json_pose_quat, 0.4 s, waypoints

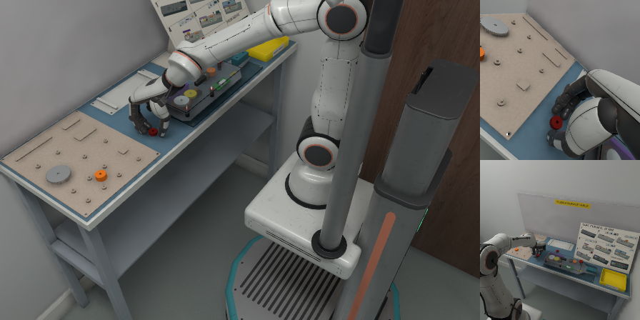R 540 135 17, 0 0 -100, 99 17 0, 31, tips 22 41 176, 34 93 177, 9 93 177, -14 59 82, -32 59 74. Base. Camera -232 810 872, 40 -59 -70, -83 -56 0
{"arm": {"position": [0.540, 0.135, 0.017], "rotation": [0.000, 0.645, 0.764, -0.001], "gripper": 0.031, "thumb": [0.022, 0.041, 0.176], "index": [0.034, 0.093, 0.177], "middle": [0.009, 0.093, 0.177], "ring": [-0.014, 0.059, 0.082], "little": [-0.032, 0.059, 0.074]}, "base": [0.000, 0.000, 0.000]}

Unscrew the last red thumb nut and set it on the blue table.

{"arm": {"position": [0.540, 0.135, 0.028], "gripper": 0.035, "thumb": [0.021, 0.039, 0.176], "index": [0.034, 0.095, 0.178], "middle": [0.009, 0.094, 0.177], "ring": [-0.014, 0.058, 0.090], "little": [-0.030, 0.056, 0.084]}}
